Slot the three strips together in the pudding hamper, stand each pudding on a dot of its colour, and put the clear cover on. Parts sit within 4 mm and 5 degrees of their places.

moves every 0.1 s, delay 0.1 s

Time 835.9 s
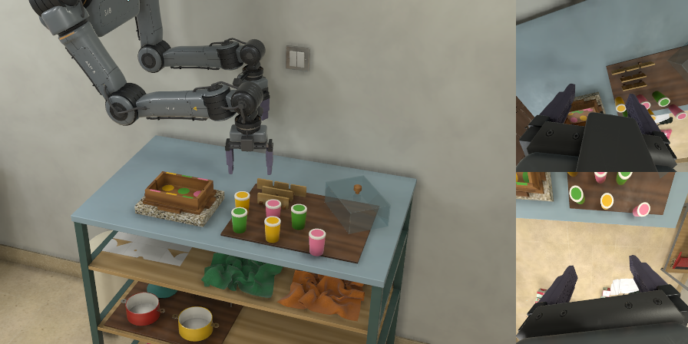C530 R489744672503600503599497490094e405707702 L490760797500600499571499429094e407720830

hold
hold
hold
R500500500500499500500
R501499499499497499500
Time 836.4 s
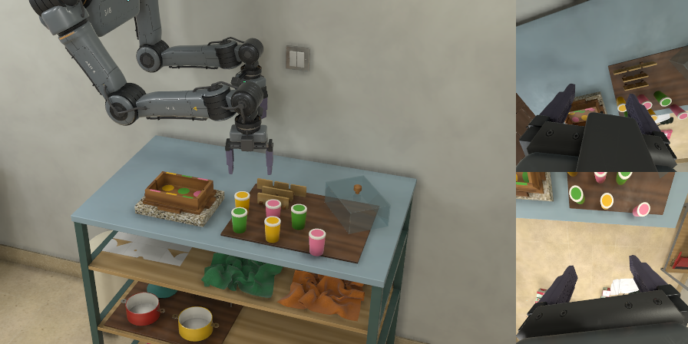C530 R489744672503600503599497490094e405707702 L489759798500600499571499429094e406720831

R503497497497494498500
R505495495495489498500
R507494494493485497500
R509492494491481497500
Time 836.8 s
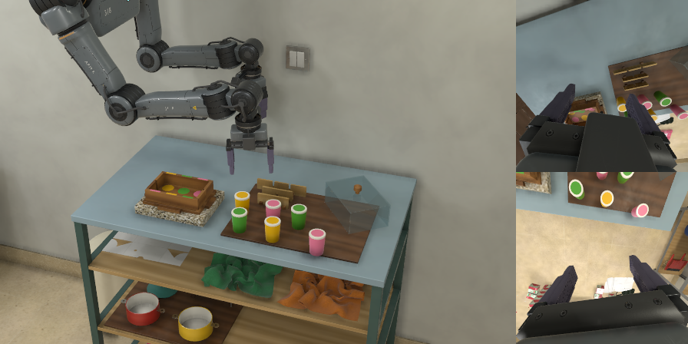C530 R491743671505600499600495501094e404707701 L489759798500600499571499429094e406720830

R510491494489477497500
R512490494487474497500
R513490495486470498500
R513489497484466499500
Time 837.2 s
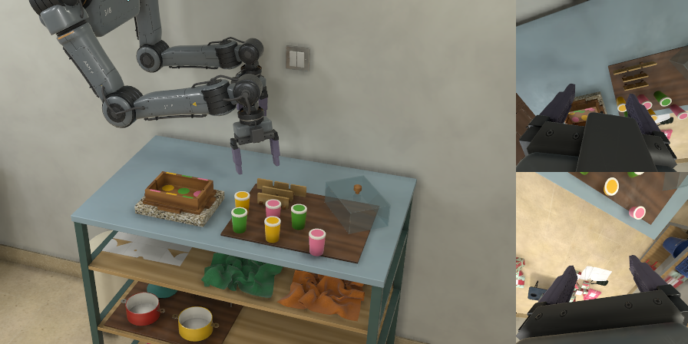C530 R495739668513598485593493535094e403707697 L489759798500600499571499429094e406720830

R514488500482463499500e490500482
R513490504481461501500e488500482
R512493508479458503500e490499482
R512494511478455505500e490498482
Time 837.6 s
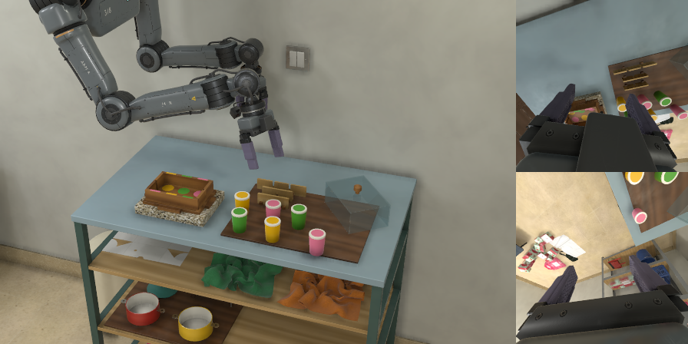C530 R501734668526592470560509580094e400706689 L489759798500600499571499429094e406720830

R510497515476454507500e490498482
R507501520475453508500
R502506523474451510500
R498510526474451511500e487495481
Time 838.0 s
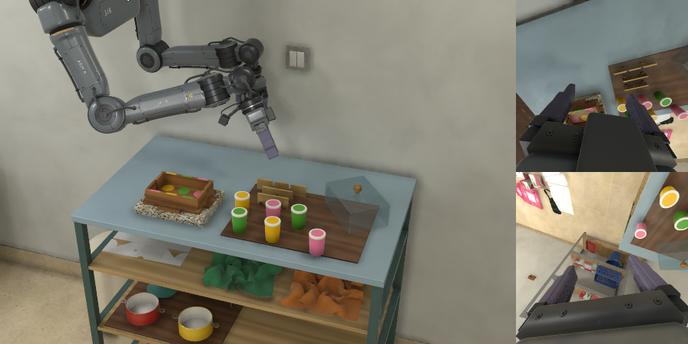C530 R506733675542582462493544589094e395705680 L489759798500600499571499429094e406720830

R493516529474451513500e486496483
R487521532474451514500e486495482
R482524531474451513500e485494481
R477528531476452513500e485494482
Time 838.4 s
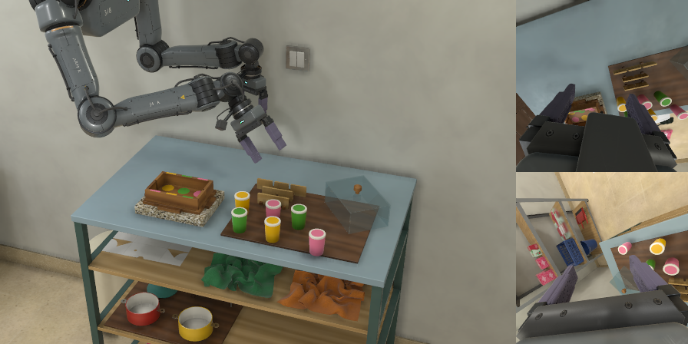C530 R502740688555577467431564535094e390703672 L489759798500600499571499429094e406720830

R470532531477453514500e485494483
R465533529478454514500e485493484
R460534527480455513500e485492485
R457533524482457512500e486492485
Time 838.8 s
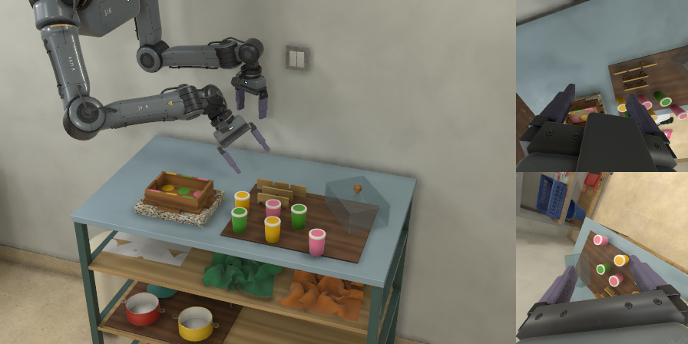C530 R489753701558579480423546456094e383699663 L489759798500600499571499429094e406720830

R454532521484460512500e486492486
R453530518486462511500e487492488
R453527516489465510500e488492489
R454525513491468509500e489493490
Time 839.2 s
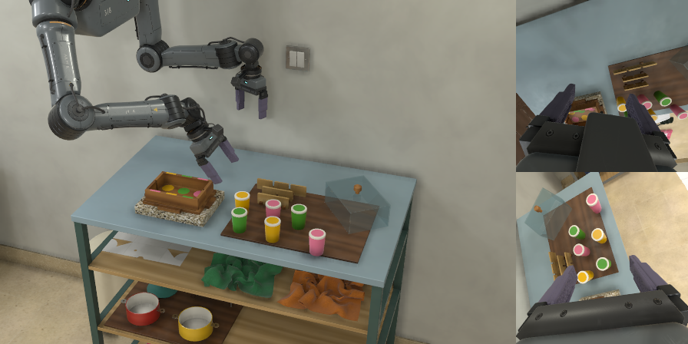C530 R469767711551586494461517409094e377696657 L489759798500600499571499429094e406720830

R457521511492472508500e490493491
R460518509494475507500e491494492
R465514507496479506500
R470511504497483505500
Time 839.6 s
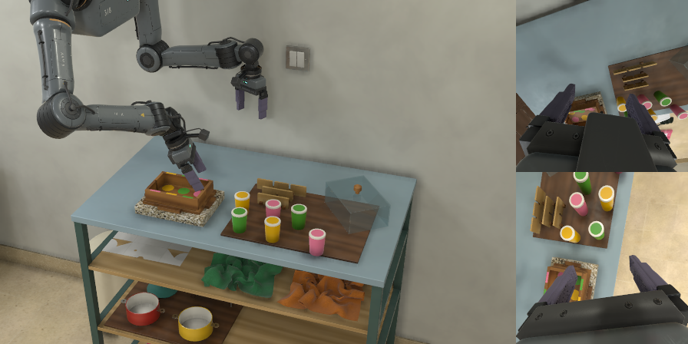C530 R450777716541591504504503400094e372692653 L489759798500600499571499429094e406720830

R477508504498487504500
R484506503499491503500
R491503502499495502500
R496501500
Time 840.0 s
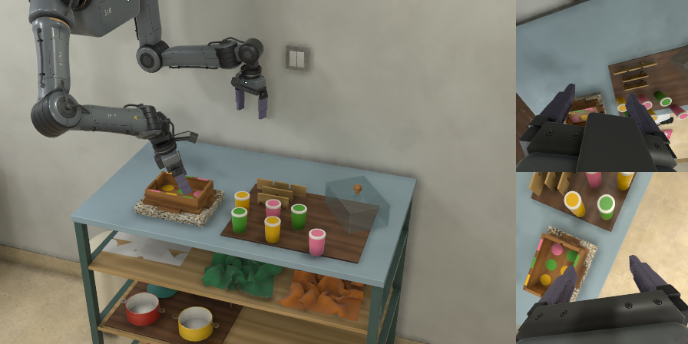C530 R439781718534594509525500403094e370691651 L489759798500600499571499429094e406720830

hold
R500500500500500500500
hold
hold
B500499503
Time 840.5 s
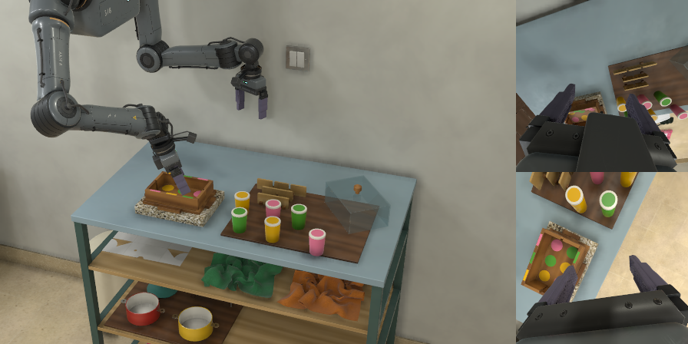C530 R438781718533594509527500404094e370691651 L489759798500600499571499429094e406720830

B501496509
B502492516
B503489522
R500500499 B504486528
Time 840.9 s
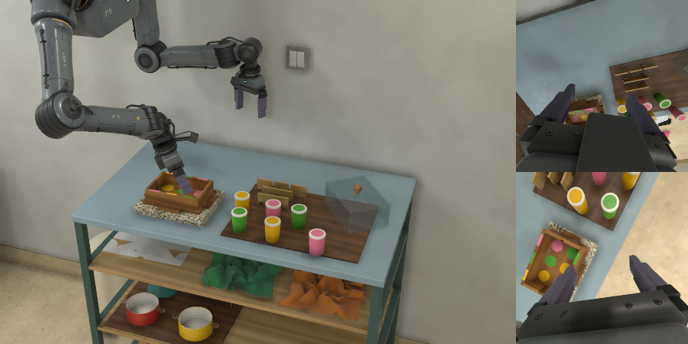C530 R440781718533594510530500405094e373691649 L488759799500600499573499432094e405720830

B504483535
B505480541
B506477546
B507474551
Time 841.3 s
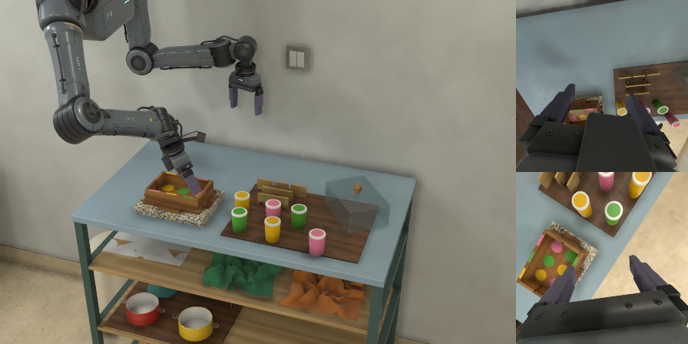C530 R445781718531594514541500409094e386691642 L484759804500600499580499441094e398720825

B508472557
B509470562
B509468566
B510466570
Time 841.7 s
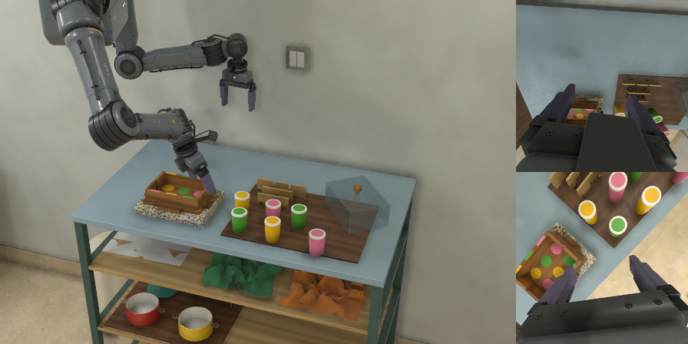C530 R454781718528594519556500417094e409691634 L477759811500600499590499456094e389720816

B511465573
B511463575
B511462578
B512461580
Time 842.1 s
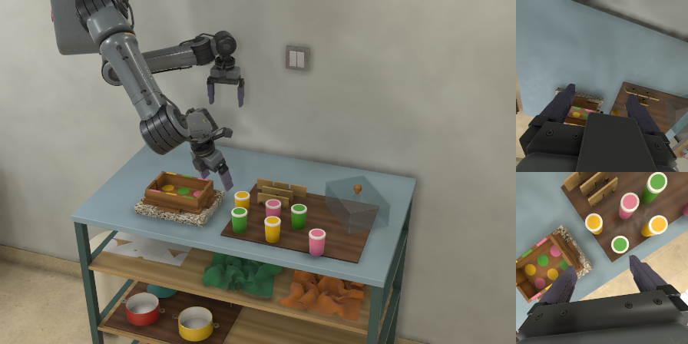C530 R465781722523594525574500432094e440691629 L466759817501600499597499478094e379720802

B512461582
B512460582
B512460582
B513460582
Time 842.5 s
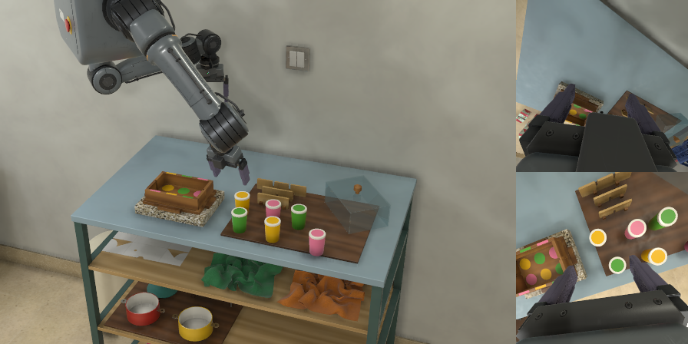C530 R476781728516594530588500453094e474691632 L453759820501600499600499503094e373720784

B513461581
B512462580
B511462578
B511463575
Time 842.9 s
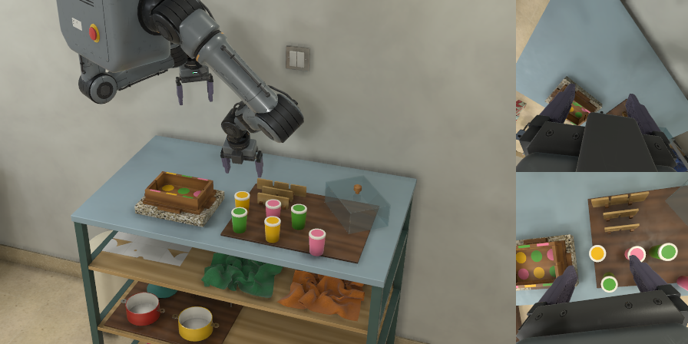C530 R485781737508594533597500477094e507691644 L439759821501600499596499528094e371720766

B510465572
B510467569
B509468565
B508470561
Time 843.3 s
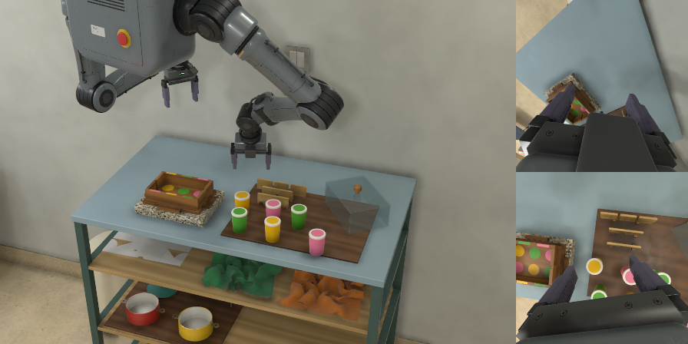C530 R490781747501594534600500499094e534691661 L427759818501600500587499549094e373720749

B508473556
B507475551
B506478545
B505481540
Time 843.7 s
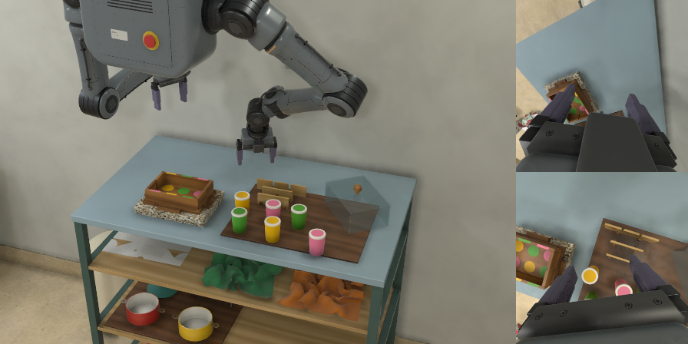C530 R493781755495594534599500516094e551691678 L419759815501600500578499563094e377720737

B504484534
B504486527
B503489521
B502493514
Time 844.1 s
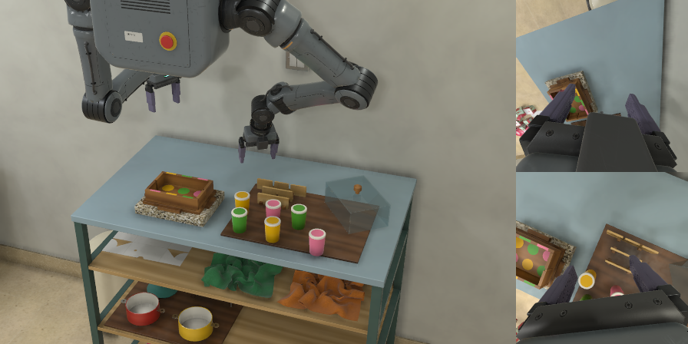C530 R494781760492594533597500526094e560691691 L415759812501600500571499570094e381720730

B501497508
hold
hold
hold
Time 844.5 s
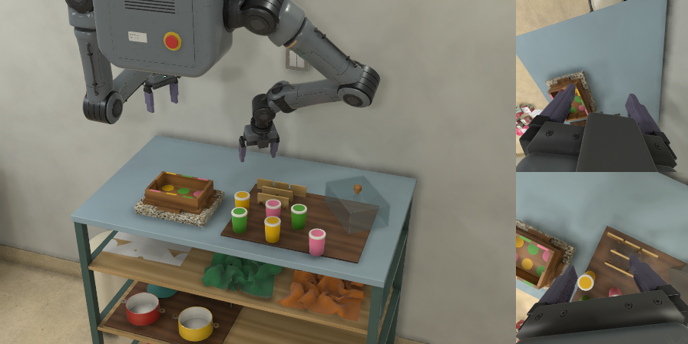C530 R494781761491594533596500528094e562691694 L414759811501600500570499571094e382720728

hold
R503504502500496500500 L488500503500496500500
R506508505500491500460 L474500505500492500500
R509512508500487500460 L461500508500488500500
R512515510500484500460 L452500510500485500500
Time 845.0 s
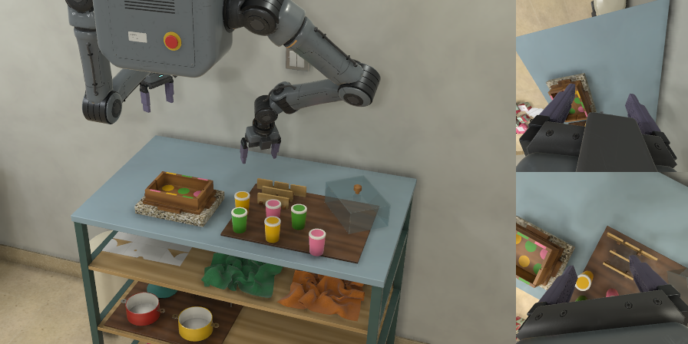C530 R495783762489594532594500534094e562690695 L408759813501600500566499576094e381720727

R513517510500482500500 L448500511500484500500
R513517510500481500500 L447500510500484500500
R513517511500481500460 L451499510500485500500
R513517511500482501461 L457500509500486501500
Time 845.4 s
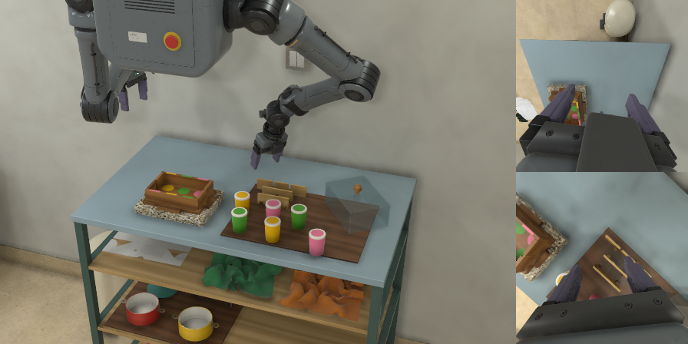C530 R501790766481594528582500558069e563688699 L386759817502600500546499589094e380720728

R514517510500482500500 L468500507500490501500
R514517509500482500500 L479500504500493500500
R513516510500482500500 L490500502
R513516510500482500500
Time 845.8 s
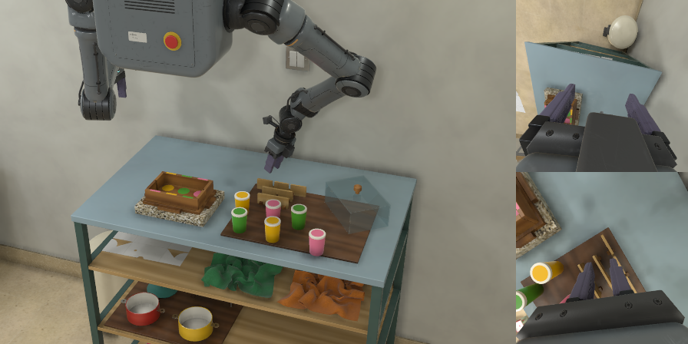C530 R507798771473594521562500578030e561688706 L371759820502600500530499595094e378720731

R513516508500483500500 L500500500500500501500
R511514507500485500500
R508510505500489500500
R506506504500493500500
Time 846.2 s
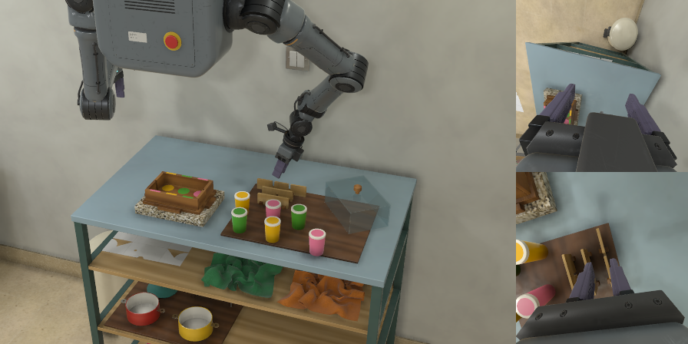C530 R512805775468594514540500592030e557689715 L370759820501600500530499596094e377720731

R503503502
hold
R500500500500500500500
hold
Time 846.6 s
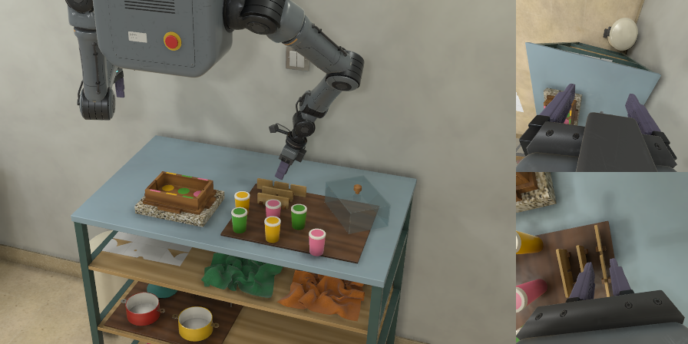C530 R514807776467594512534500594030e555689717 L370759820501600500530499596094e377720731

R500501500
R500510500
R500520499
R499522499
